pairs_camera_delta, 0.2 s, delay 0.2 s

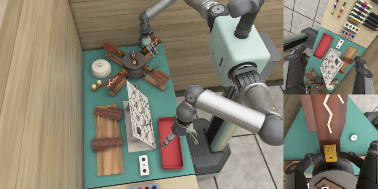R 25 -345 1963, 2 56 83, 79 50 -35, 38, tips 0 -29 129, 23 101 130, 0 27 130, -23 101 130. L 170 196 1151, 1 56 83, -89 39 -25, 126, tips 0 76 145, 23 -74 147, 0 -74 147, -23 -74 147. Base. Camera 1565, 0 -56 -83

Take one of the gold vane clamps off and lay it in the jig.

R: position x=+0 y=+3 z=+4 grip=+1 thumb thumb_x=+0 thumb_y=+0 thumb_z=+0 index index_x=+0 index_y=+2 index_z=-1 middle middle_x=+0 middle_y=+0 middle_z=+0 ring ring_x=+0 ring_y=+2 ring_z=-1 | L: position x=+0 y=+0 z=+0 | base forward=+0 left=+0 turn_left=+0.0
